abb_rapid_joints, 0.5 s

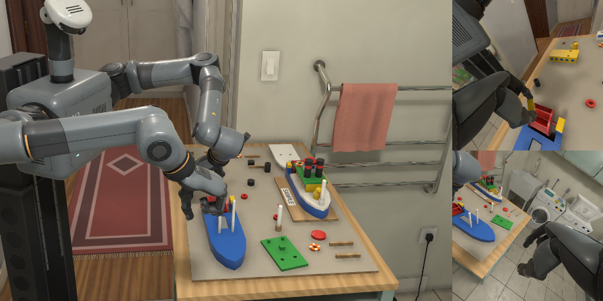R joints 85 94 -70 104 116 -61 -1, 581 -294 1151, -11 10 -99, 84 54 -4, 22, tips 17 20 123, 26 73 125, 6 44 75, -13 40 66. L joints 94 43 -89 100 122 -104 -116, 462 105 988, 11 23 -97, 97 -25 5, 13, tips 17 -25 123, 25 -64 125, 6 -45 65, -13 -42 58. Torso joints 666. Base. Camera 881 -1122 1711, -27 87 -42, 95 31 4
T_ROB_R: MoveAbsJ [84.8,93.7,-70.5,104.5,116.2,-61.1,-0.8], vmax, fine, tool0;
T_ROB_R: g_MoveTo 22.0;
T_ROB_R: Set_thumb [16.8,19.9,123.3];
T_ROB_R: Set_index [25.9,73.1,124.6];
T_ROB_R: Set_middle [5.6,43.6,74.9];
T_ROB_R: Set_ring [-13.1,40.2,66.4];
T_ROB_L: MoveAbsJ [94.5,43.2,-89.2,100.1,122.0,-104.3,-115.7], vmax, fine, tool0;
T_ROB_L: g_MoveTo 13.0;
T_ROB_L: Set_thumb [17.0,-25.1,123.1];
T_ROB_L: Set_index [25.1,-64.4,124.8];
T_ROB_L: Set_middle [5.6,-44.8,65.3];
T_ROB_L: Set_ring [-13.5,-42.3,58.1];
Set_torso [666.2];
Set_base [0.0,0.0,0.0];

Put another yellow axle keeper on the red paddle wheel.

T_ROB_R: MoveAbsJ [84.9,93.5,-70.4,104.4,116.1,-61.3,-0.7], vmax, fine, tool0;
T_ROB_R: g_MoveTo 21.8;
T_ROB_R: Set_thumb [16.4,20.2,123.4];
T_ROB_R: Set_index [25.6,72.3,124.6];
T_ROB_R: Set_middle [5.6,43.7,74.1];
T_ROB_R: Set_ring [-13.2,40.2,66.5];
T_ROB_L: MoveAbsJ [98.2,42.4,-93.0,105.3,118.7,-103.5,-124.9], vmax, fine, tool0;
T_ROB_L: g_MoveTo 0.0;
T_ROB_L: Set_thumb [18.9,-32.3,122.2];
T_ROB_L: Set_index [24.1,-57.4,122.8];
T_ROB_L: Set_middle [5.6,-44.8,65.2];
T_ROB_L: Set_ring [-13.4,-42.4,58.1];
Set_torso [665.3];
